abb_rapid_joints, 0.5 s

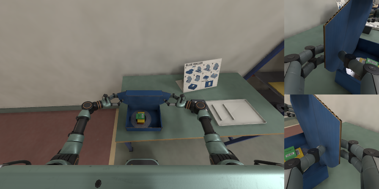R joints 6 21 79 96 -60 4, 572 -193 986, 54 80 -26, 83 -55 0, 25, tips 0 -21 146, 12 20 147, -12 22 146. L joints 6 18 81 92 -60 6, 572 169 986, 53 -81 -25, -84 -55 0, 23, tips 0 21 145, 12 -20 147, -12 -19 147. Torso joints 840. Base. Head 0 52. Camera 129 0 1595, 62 0 -78, 0 -100 0
T_ROB_R: MoveAbsJ [6.2,20.6,79.5,95.5,-60.1,4.3], vmax, fine, tool0;
T_ROB_R: g_MoveTo 24.6;
T_ROB_R: Set_thumb [0.0,-20.7,145.5];
T_ROB_R: Set_index [11.5,20.1,146.7];
T_ROB_R: Set_middle [-11.5,22.0,146.3];
T_ROB_L: MoveAbsJ [6.2,17.6,80.9,91.9,-60.0,5.6], vmax, fine, tool0;
T_ROB_L: g_MoveTo 23.3;
T_ROB_L: Set_thumb [0.0,21.0,145.3];
T_ROB_L: Set_index [11.5,-20.3,146.5];
T_ROB_L: Set_middle [-11.5,-18.6,146.9];
Set_torso [840.2];
Set_base [0.0,0.0,0.0];
Set_head [0.0,51.5];

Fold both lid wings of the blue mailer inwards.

T_ROB_R: MoveAbsJ [5.0,20.6,81.1,95.3,-58.9,5.1], vmax, fine, tool0;
T_ROB_R: g_MoveTo 8.0;
T_ROB_R: Set_thumb [0.0,-11.2,145.5];
T_ROB_R: Set_index [11.5,10.9,146.7];
T_ROB_R: Set_middle [-11.5,14.6,146.3];
T_ROB_L: MoveAbsJ [4.9,17.5,82.8,91.3,-58.6,6.9], vmax, fine, tool0;
T_ROB_L: g_MoveTo 4.9;
T_ROB_L: Set_thumb [0.0,11.5,145.3];
T_ROB_L: Set_index [11.5,-11.1,146.5];
T_ROB_L: Set_middle [-11.5,-7.5,147.0];
Set_base [0.0,-0.1,0.0];
Set_head [-0.1,51.5];
